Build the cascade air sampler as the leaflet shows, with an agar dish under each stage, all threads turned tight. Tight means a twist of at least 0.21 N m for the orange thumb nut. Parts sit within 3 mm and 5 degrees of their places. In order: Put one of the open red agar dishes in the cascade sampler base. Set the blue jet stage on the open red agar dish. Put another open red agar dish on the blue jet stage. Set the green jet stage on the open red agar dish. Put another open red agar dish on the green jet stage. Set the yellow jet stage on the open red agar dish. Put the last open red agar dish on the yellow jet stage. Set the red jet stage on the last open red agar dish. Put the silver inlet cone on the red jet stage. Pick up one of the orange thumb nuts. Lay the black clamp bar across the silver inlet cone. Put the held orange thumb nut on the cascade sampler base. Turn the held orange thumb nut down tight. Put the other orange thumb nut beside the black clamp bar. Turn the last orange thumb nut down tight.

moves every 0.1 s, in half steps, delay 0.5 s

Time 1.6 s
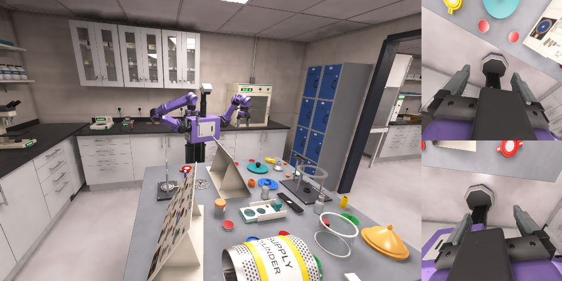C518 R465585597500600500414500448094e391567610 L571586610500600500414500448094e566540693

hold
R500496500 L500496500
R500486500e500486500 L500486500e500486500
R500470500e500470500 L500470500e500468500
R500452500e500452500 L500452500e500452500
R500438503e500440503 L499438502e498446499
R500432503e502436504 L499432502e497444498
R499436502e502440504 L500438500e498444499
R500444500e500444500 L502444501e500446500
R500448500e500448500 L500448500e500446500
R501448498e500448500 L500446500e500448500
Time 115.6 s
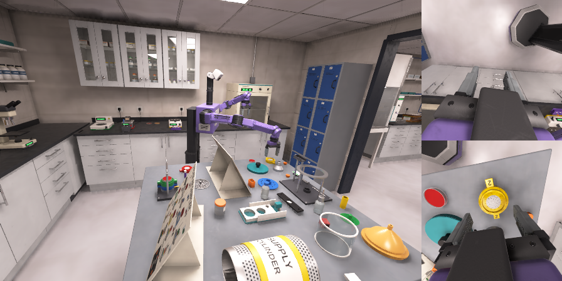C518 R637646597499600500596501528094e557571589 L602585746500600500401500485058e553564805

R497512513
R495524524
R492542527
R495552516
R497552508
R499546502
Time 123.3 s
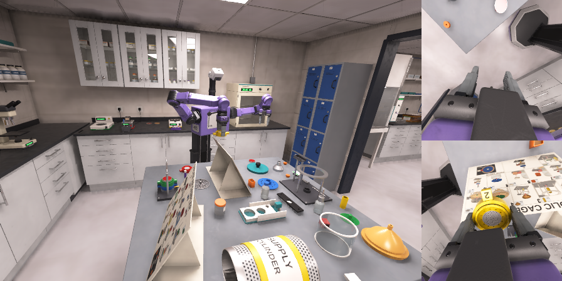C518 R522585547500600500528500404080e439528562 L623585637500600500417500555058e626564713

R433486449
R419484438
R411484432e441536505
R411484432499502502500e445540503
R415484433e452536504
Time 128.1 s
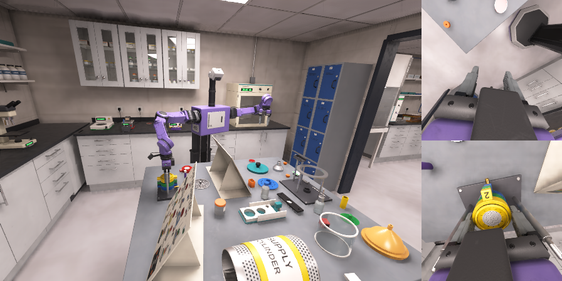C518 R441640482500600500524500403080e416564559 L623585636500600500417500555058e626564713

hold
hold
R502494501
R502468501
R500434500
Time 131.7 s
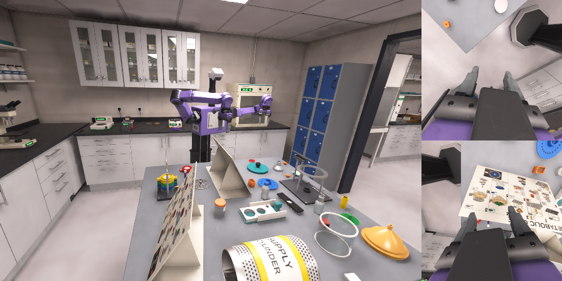C518 R532581553500600500562500422072e450524563 L623585636500600500417500555058e626564713

R590562566501486498500e596520510
R584580559501484498500e594530506
R580594551501484498500e590540504
R574606544501486498500e588548504
R570616541501486498500e586558505
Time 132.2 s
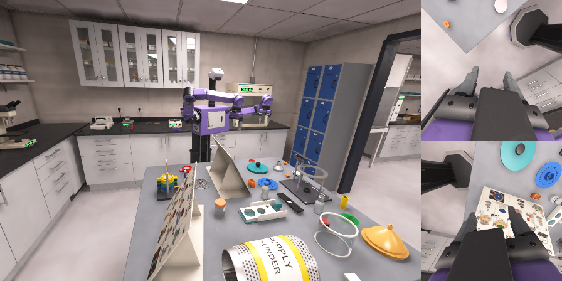C518 R553584572499600500570500429072e472522566 L623585637500600500417500555058e626564713

R568620539500486497500e584564509
R568622537500484497500
R569622538500484497500
R569622538501486498500
R569622538501486498500
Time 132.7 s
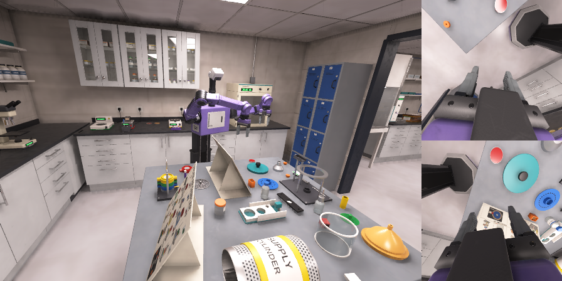C518 R570601583499600500577501436072e491530568 L623585636500600500417500555058e626564713

R567620538500486497500e573594533
R560608533500486497500
R551592529500488497500
R539570522500492497500
R525548517500494497500
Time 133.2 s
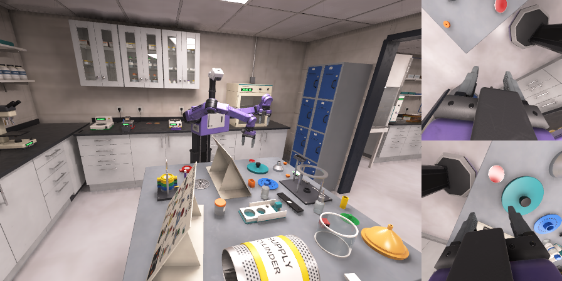C518 R584626590499600500583501445072e509546573 L623585636500600500417500555058e626564713

R514528511
R506512505
hold
hold
hold
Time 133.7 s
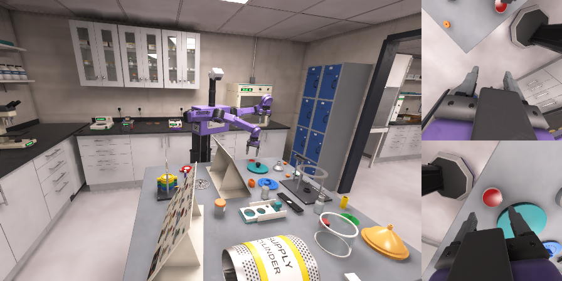C518 R595646596499600500588501452072e520561580 L623585636500600500417500555058e626564713

R502530504
R504554508
R504564511
R502550507
R500528503
hold
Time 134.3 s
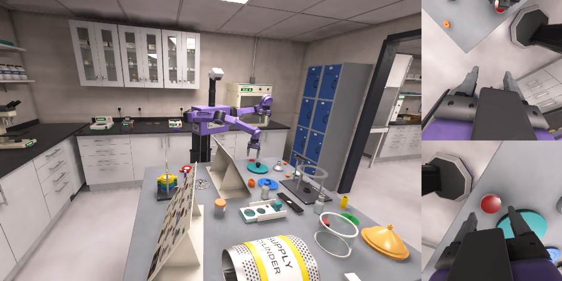C518 R596649597500600500588500453072e520563581 L623585636500600500417500555058e626564713

hold
hold
hold
hold
R500500500500500500480
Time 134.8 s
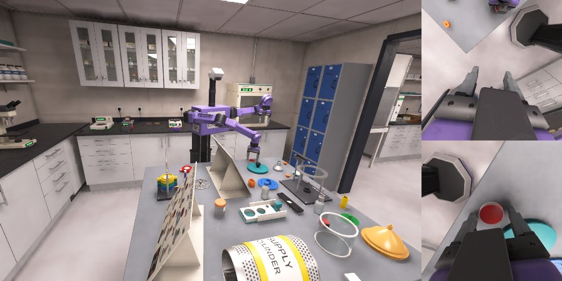C518 R597659599500600500588500453072e522569583 L623585636500600500417500555058e626564713

hold
hold
hold
R500484500
R500454500501500498496
R492422494501502498500e483450477
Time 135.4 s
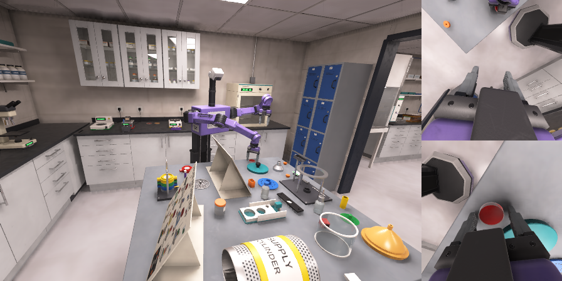C518 R597659599500600500588500453055e522569583 L623585636500600500417500555058e626564713

R478400483500504500500e470430467
R457396470500508500500e457422454
R438400456502510501500e438416446
R424408445502512501500e424416442
R415412440500514503500e415424443
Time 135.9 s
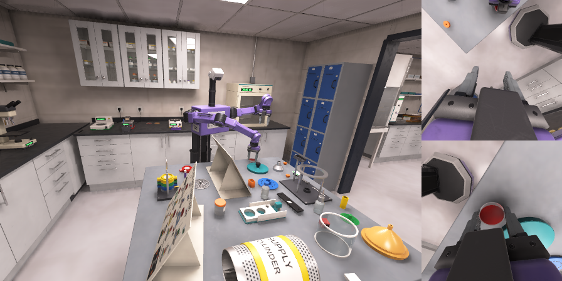C518 R597653598501600500588499453055e521564582 L623585636500600500417500555058e626564713

R412412438500514503500
R412412438500514503500
R414412437500516503500
R414414437500516503500
R413414436500516503500
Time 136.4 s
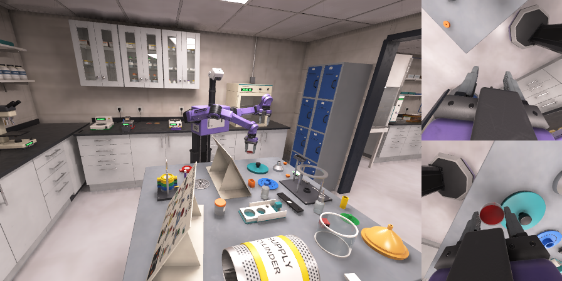C518 R585633589502600500585499447055e508547570 L623585636500600500417500555058e626564713

R413414436500514503500e397458480
R413414436502514501500e397466484
R413414436500514503500e398470488
R413416436500516503500e401472495
R414416437500516503500e404476500
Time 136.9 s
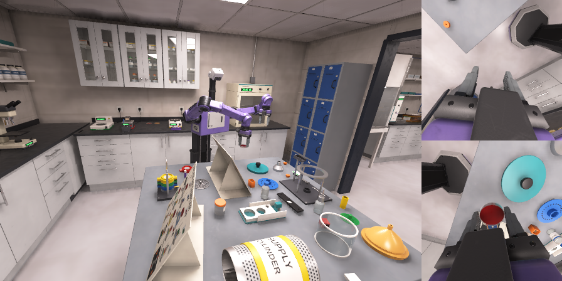C518 R567614576501600500578499438055e488534563 L623585636500600500417500555058e626564713

R413422439500516503500e406482504
R413428436500514503500
R408438432500514503500
R405448430500514500500
R400458426500514500500
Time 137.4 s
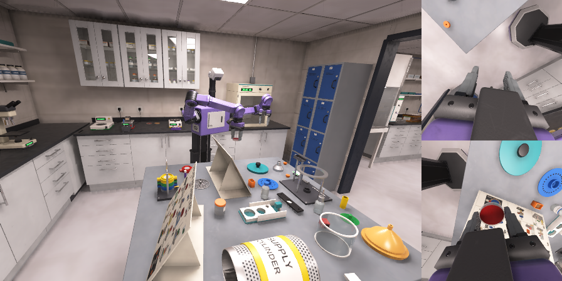C518 R549597563501600500571499430055e466527560 L623585636500600500417500555058e626564713

R395470423499514502500e412524503
R391482419500516503500
R389496418500516503500
R387506417500516503500
R387514417500514503500
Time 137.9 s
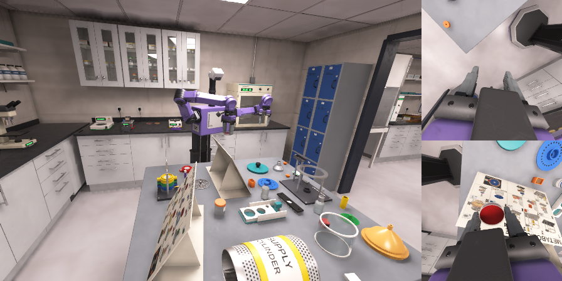C518 R531584549501600500564499423055e447526562 L623585636500600500417500555058e626564713

R388520420499514502500e430554502
R391524422499514502500e438558503
R395530423499516502500e445558503
R395536423500516503500e452556504
R395540423500516503500
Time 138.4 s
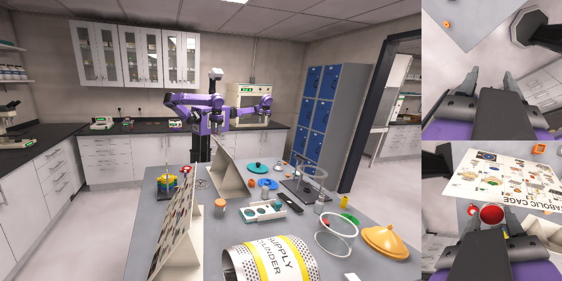C518 R508582532501600500555500416055e430534562 L623585636500600500417500555058e626564713

R394542422500516503500
R394544422499516502500
R391544422499514502500
R393544423499514502500
R393544423500514500500
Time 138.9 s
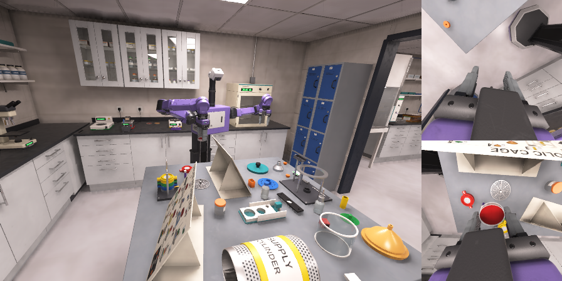C518 R486588516501600500546500411055e418546563 L623585636500600500417500555058e626564713

R393544423500516500500
R393544423499516502500
R397540427499514502500
R411536435499512502500
R429528448499510502500
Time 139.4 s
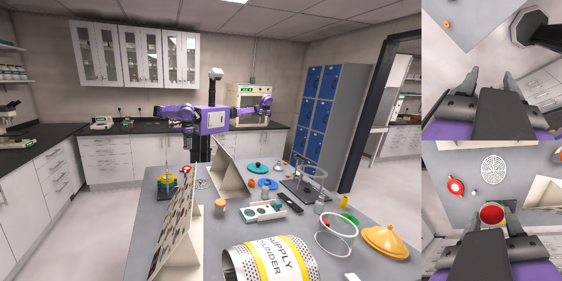C518 R465597499501600500536500407055e412554564 L623585636500600500417500555058e626564713

R448520463499508502500
R467512477
R481506488
hold
R498500499499500502500
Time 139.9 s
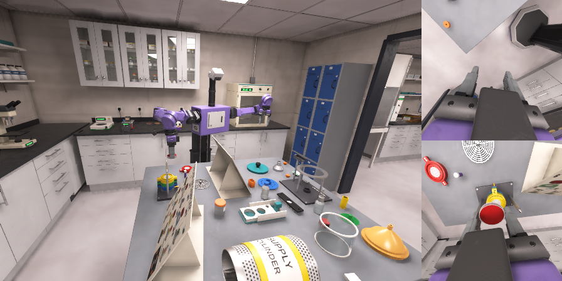C518 R445605485501600501527500404055e414556562 L623585636500600500417500555058e626564713

hold
hold
hold
hold
R502520501e497516498
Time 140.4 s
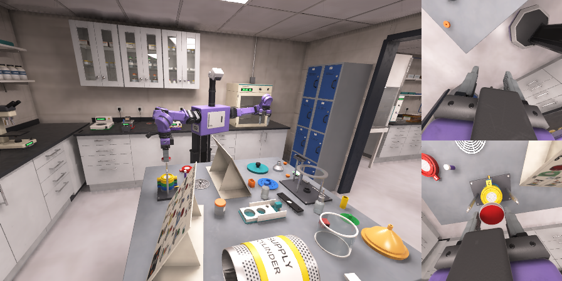C518 R441607482501600500525500403055e415556561 L623585636500600500417500555058e626564713

R502546501e494518501
R502582501e494526498
R500604500e496524499
R500612500e499528494
R499602502
R499576502
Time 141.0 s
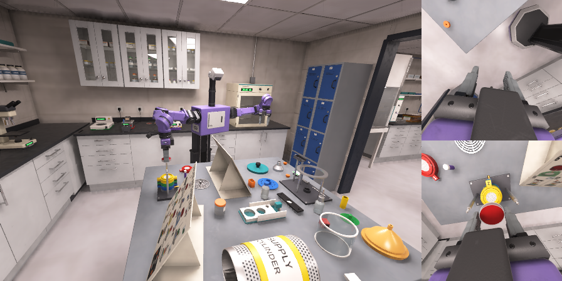C518 R441609482500600500525500403055e414558561 L623585637500600500417500555058e626564713

R500548500
R500526500
R500516500
hold
hold
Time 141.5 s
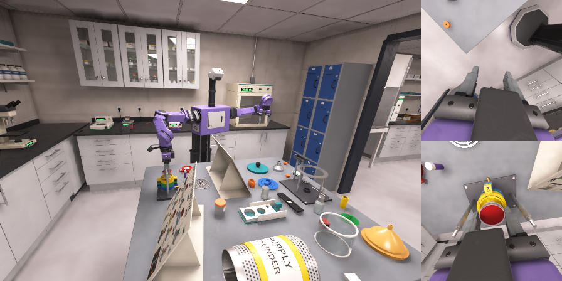C518 R441630482500600500525500403055e414562560 L623585636500600500417500555058e626564713

hold
hold
R500504500500500500510
R500504500500500500508
hold
hold
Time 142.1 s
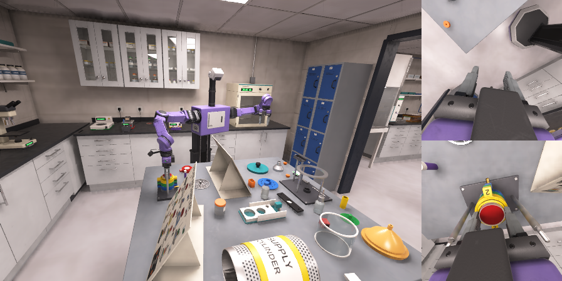C518 R441634482500600500525500403055e415563560 L623585637500600500417500555058e626564713

R500482500
R500450500
R500412500
R500382500
R503374512
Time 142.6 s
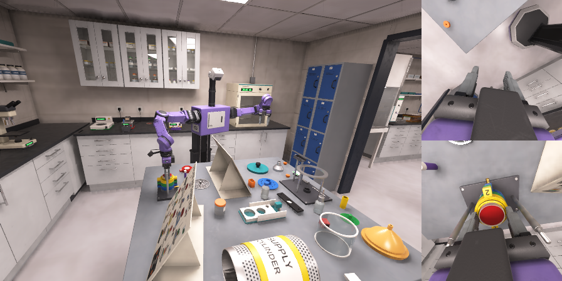C518 R441634482500600500525500403063e415563560 L623585637500600500417500555058e626564713

R508384529502498501500
R518416559503496500500
R526450591503490500500
R534480617503488500531
R538498632502486501500e446606552
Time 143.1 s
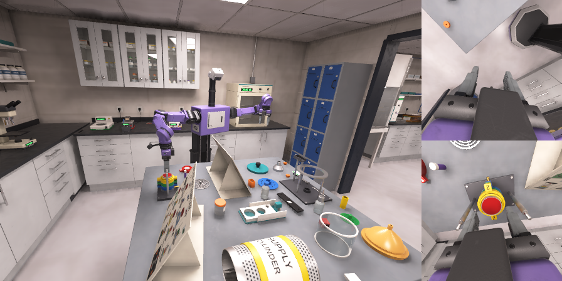C518 R441617482500600499525499403063e413560562 L623585636500600500417500555058e626564713

R539512633502486501500
R535528629502488501500
R533544618502488501500
R530562609502486501500
R529578600503486500500
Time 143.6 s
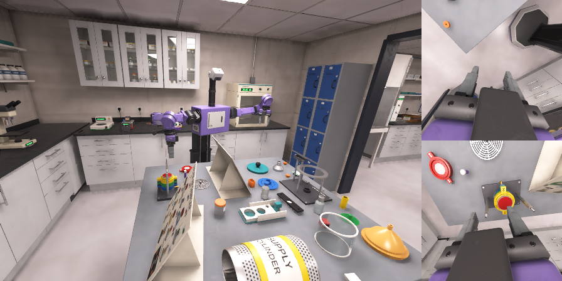C518 R447606500501600500531500405094e404572570 L623585636500600500417500555058e626564713

R525594592503486500500
R526606588503486500500e497584566
R524614584503486500500
R525610577503488500500e505572569
R520598566501490498500e503556565
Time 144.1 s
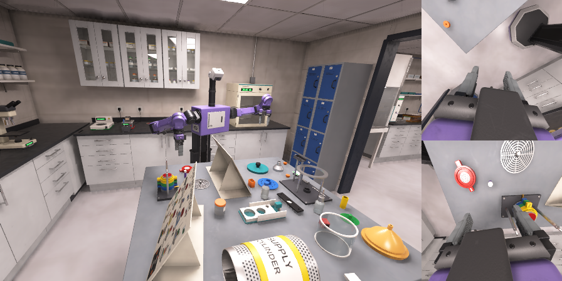C518 R453615525500600499540499408094e398589581 L623585636500600500417500555058e626564713

R516578552500492500500e504542554
R511556538500492500500e507536543
R507534523
R503516512
R502506504
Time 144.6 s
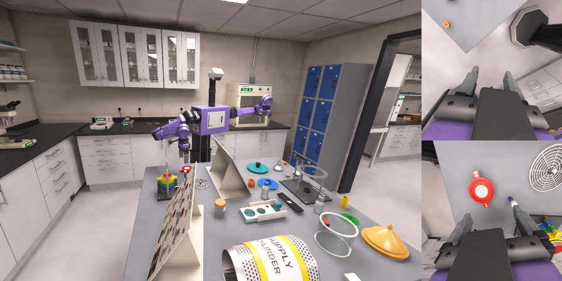C518 R458638541500600500548500412094e398605596 L623585636500600500417500555058e626564713

hold
hold
hold
R510518507500498500500e498500503
R516538515500496500500e498500506
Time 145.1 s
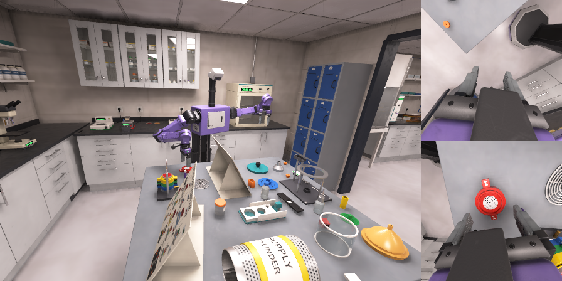C518 R460646547500600500551500414094e399610601 L623585636500600500417500555058e626564713

R516560515e502510514
R508564509e502512517
R503556502e500508513
R500540500e498498506
R500522500e498496503
Re498496503
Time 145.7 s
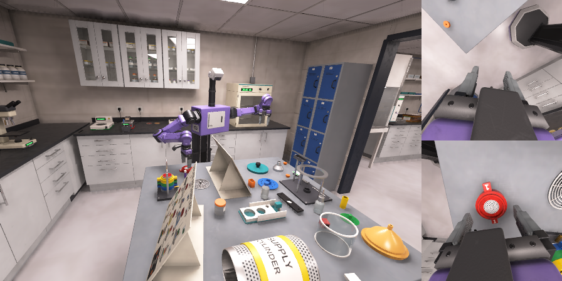C518 R462651548500600500552500415094e399610602 L623585636500600500417500555058e626564713

hold
hold
hold
R500500500500500500481
hold
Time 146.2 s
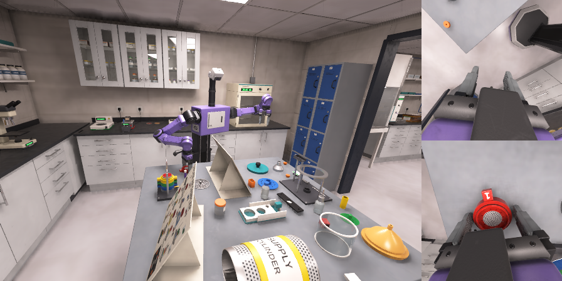C518 R462659549500600500553500415094e399610603 L623585636500600500417500555058e626564713

hold
hold
R500486500
R500464500500500500494
R498438496e487472477
R498418493e486464469
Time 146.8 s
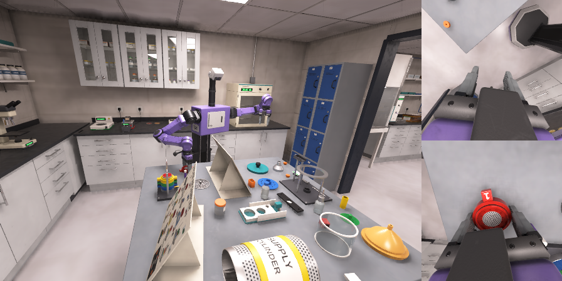C518 R462659549500600500552500415080e399610604 L623585636500600500417500555058e626564713

R495408484500502500500e486456462
R492404471500504500500e488448453
R488406460500508500500e492446451
R485410453502508501500e492446451
R485412451502510501500e498446450
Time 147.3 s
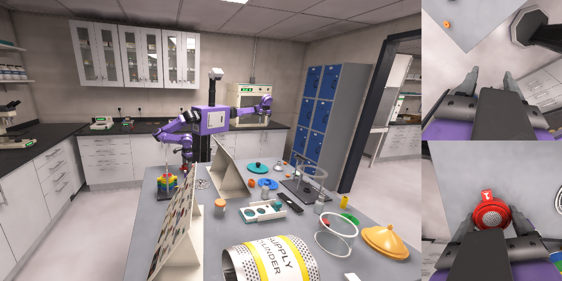C518 R462651548500600500552500415080e397607601 L623585636500600500417500555058e626564713

R484412448500510500500
R484412448500510500500
R483412449500510500500
R483416449500510500500
R485422451500510500500
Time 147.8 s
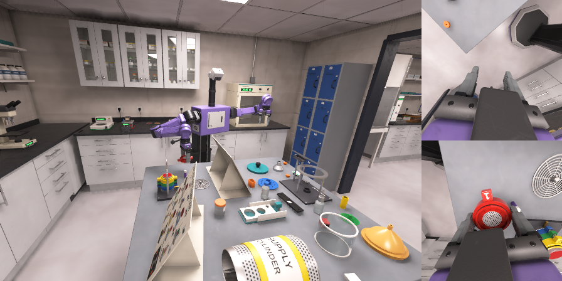C518 R459632541500600500548500412080e395596591 L623585636500600500417500555058e626564713

R486430452499508502500
R487438455499508502500
R482442444499510502500
R474444422500510500500
R466458399500510500500
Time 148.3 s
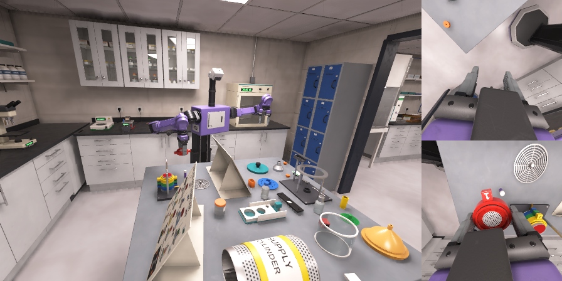C518 R456613530500600500542500409080e396585582 L623585636500600500417500555058e626564713

R463482384498510499500
R464502385497510500500
R466514399497510500500
R469516411497510500500
R471518415497510500500
